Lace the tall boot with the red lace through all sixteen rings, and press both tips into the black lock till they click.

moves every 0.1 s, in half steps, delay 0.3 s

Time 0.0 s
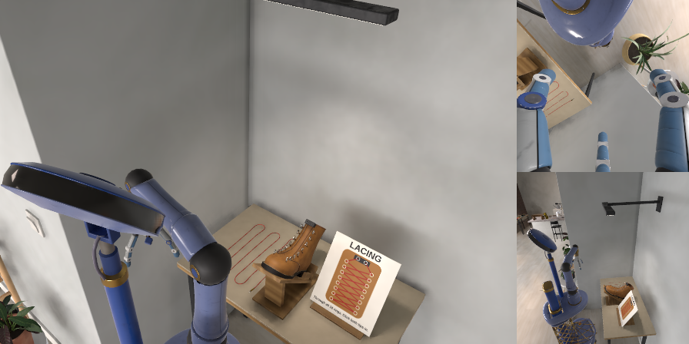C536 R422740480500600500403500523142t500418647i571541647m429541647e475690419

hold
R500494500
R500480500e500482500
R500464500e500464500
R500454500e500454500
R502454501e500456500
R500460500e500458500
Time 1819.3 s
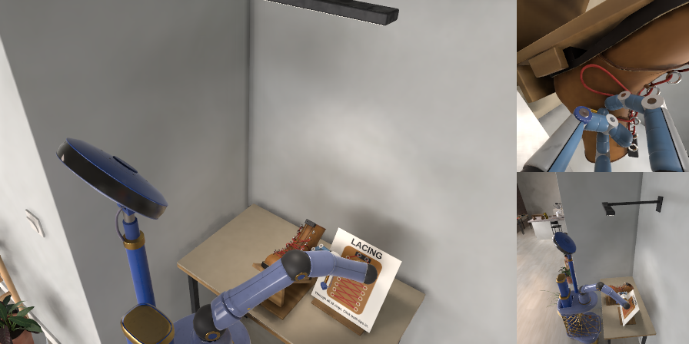C536 R554808538426531560476405520018t500526598i511506633m490506632e533751474

R498500495t500501501
R498500495
R500498496t500501502
hold
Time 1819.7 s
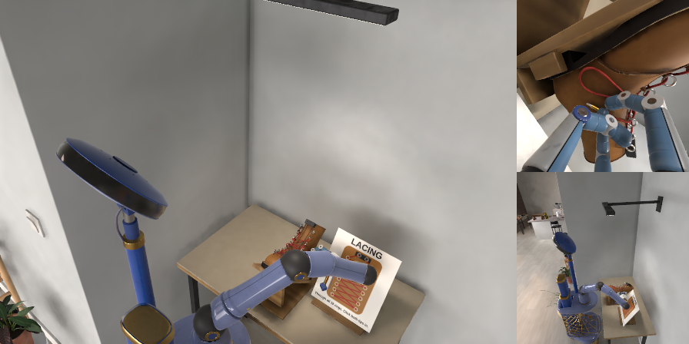C536 R553808537426531560476405520018t500527598i511506633m490506632e532750474

R506498501t500499499
R508498501t500499499
R509498504t500499499
R508498506t500500499
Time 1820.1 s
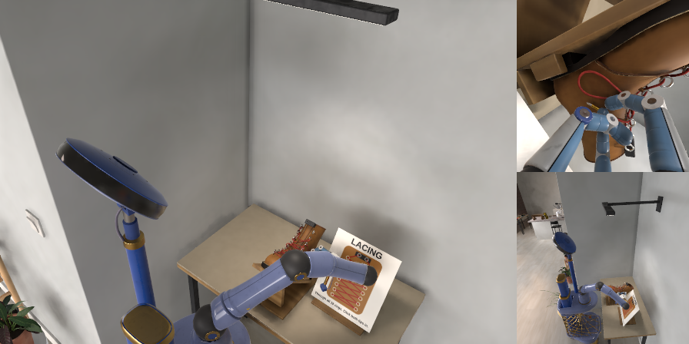C536 R554807536426531560476405520018t500528599i511506633m490506632e532750473

R506498505
R503500503
R501500503t500500501
hold
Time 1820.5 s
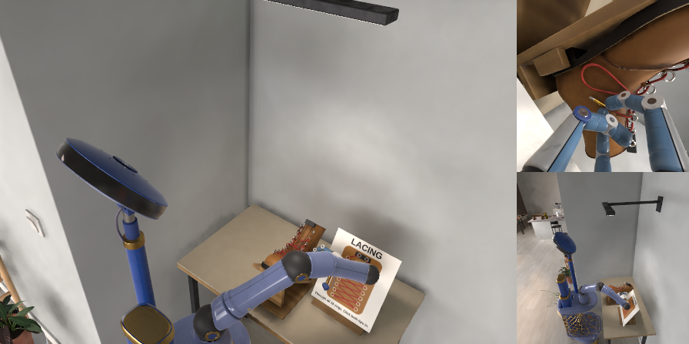C536 R555807537426531560476405520018t500527598i511506633m490506632e533752474

Rt500501502
hold
Rt500500498
Rt500499499
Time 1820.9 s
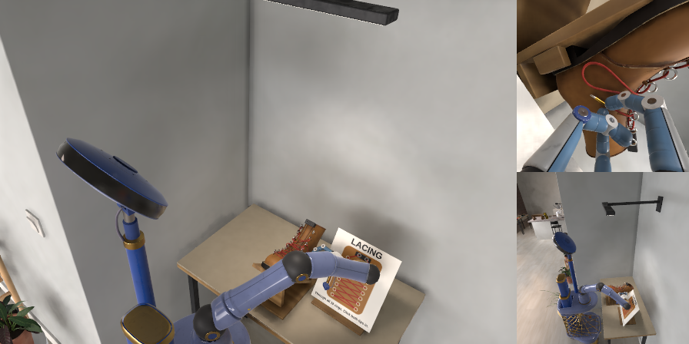C536 R556807538426531560476405520018t500527599i511506633m490506632e534752474

Rt500499499
Rt500499499
Rt500500499
Rt500501500
Rt500501501
Rt500501502
Rt500500502
hold
Rt500499499
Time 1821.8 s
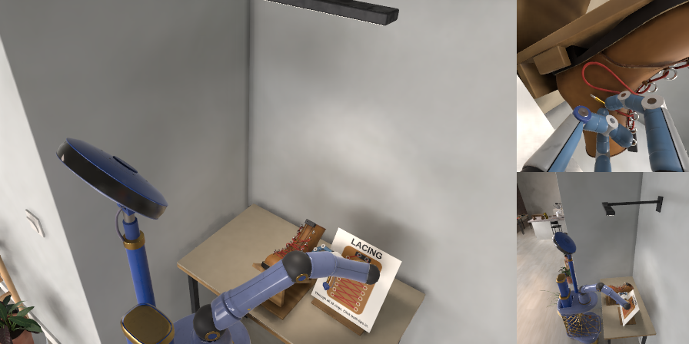C536 R556807538426531560476405520018t500528598i511506633m490506632e534752474

hold
R498502504
R497506507t500500499
R494506508
R495504506
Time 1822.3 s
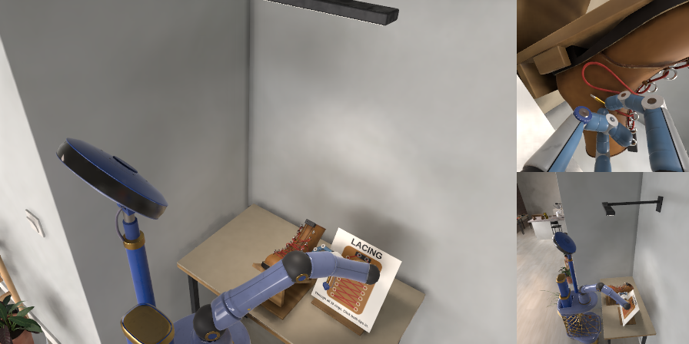C536 R556807538426531560476405520018t500527598i511506633m490506632e534752474

R496502505t500500501
R497500501
Rt500501502
hold
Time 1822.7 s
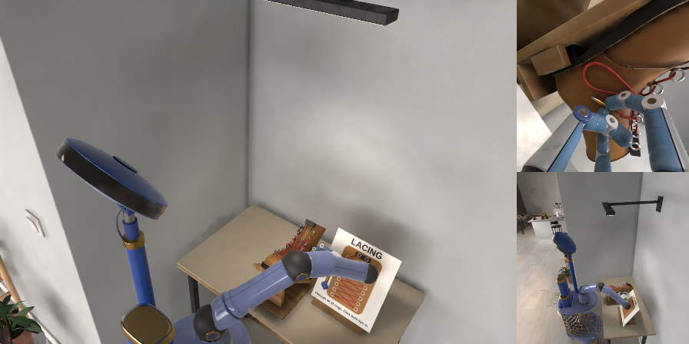C536 R555808539426531560476405520018t500527598i511506633m490506632e534752475

Rt500500499
Rt500499499
hold
Rt500499499
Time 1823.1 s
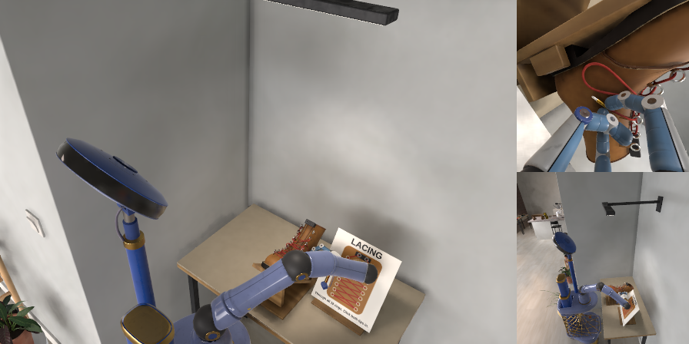C536 R554808539426531560476405520019t500528599i511506633m490506632e533752475

R499500502
R497502503t500501500
Rt500501501
R497500501t500501502
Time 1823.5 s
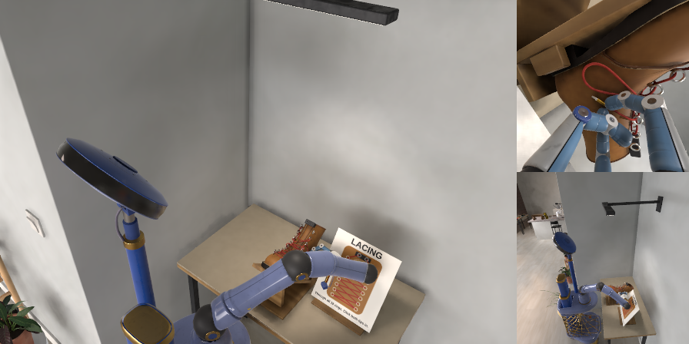C536 R554808539426531560476405520018t500526598i511506633m490506632e533752475

R497500503
hold
R500500500t500499498
Rt500499499
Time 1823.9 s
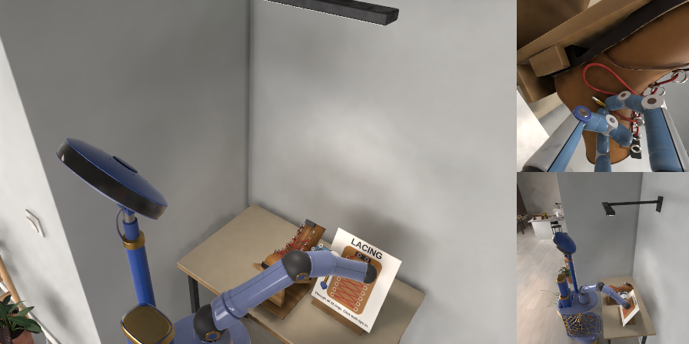C536 R554808540426531560476405520018t500528600i510506632m490506632e533752475

Rt500499499
Rt500500499
hold
Rt500501500
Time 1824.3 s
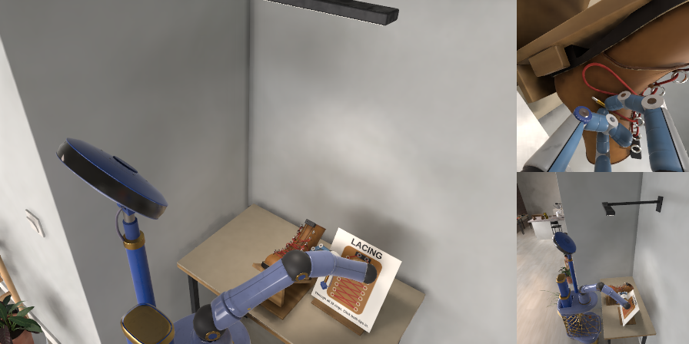C536 R554808540426531560476405520018t500527598i510506632m490506632e533752475

Rt500500501
Rt500500502
Rt500500502
hold
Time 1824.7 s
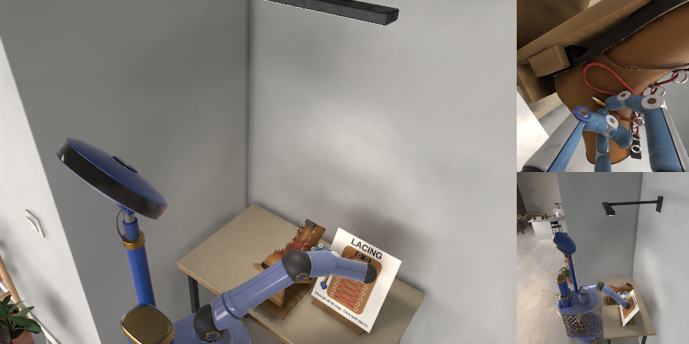C536 R554808540426531560476405520018t500527598i510506632m490506632e533752475

R499500502501500498500t500500498
Rt500499498
hold
hold
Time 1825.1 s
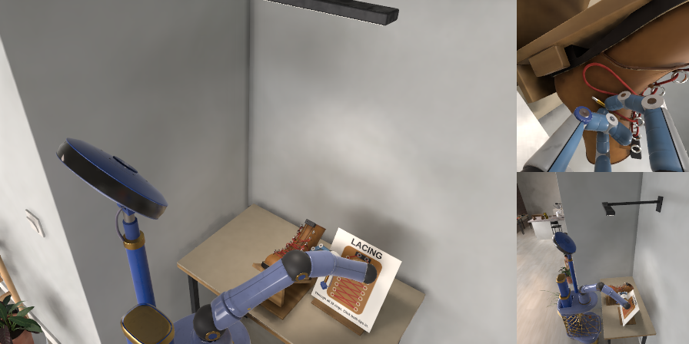C536 R554808540426531560475405519018t500527599i510506632m490506632e533752475

Ri497498501m504498501
Rt500501500m504498499
Rt500501501i496498501m505497499
Ri495497498m506497496
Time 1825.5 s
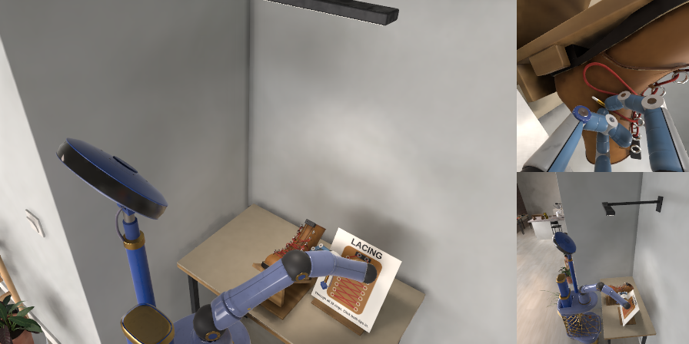C536 R554808540426531560475405519017t500526598i510506632m490506633e533752475

Rt500501502
hold
Rt500499499
Rt500499499i496499498
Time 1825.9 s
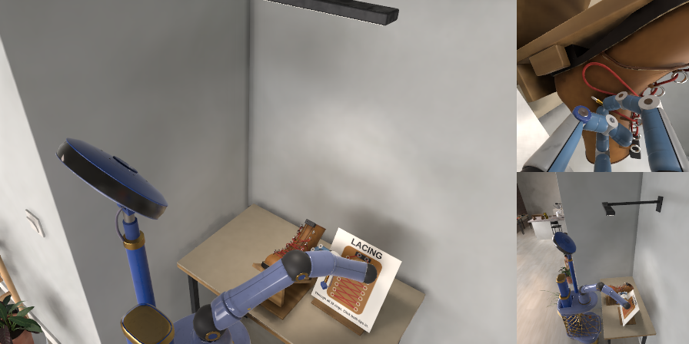C536 R554808540426531560475405519014t500527599i508504633m492503633e533752475

hold
Rt500500499
hold
hold
hold
